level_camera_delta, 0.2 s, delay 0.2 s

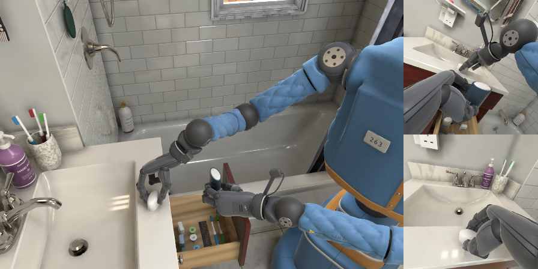R -133 639 510, -10 89 -44, -97 0 23, 19, tips 17 29 124, 25 65 125, 6 65 125, -14 43 57. L 38 648 555, -36 42 83, 93 5 37, 19, tips 17 -30 123, 25 -66 124, 6 -65 124, -14 -43 56. Camera 1070, 0 63 77, 100 0 0

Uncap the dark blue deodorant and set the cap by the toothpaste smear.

R500501500500500500506t500497500i500503500m500503500r500500500 L500500500500500500485t506459479i498523491m500521490r500500500
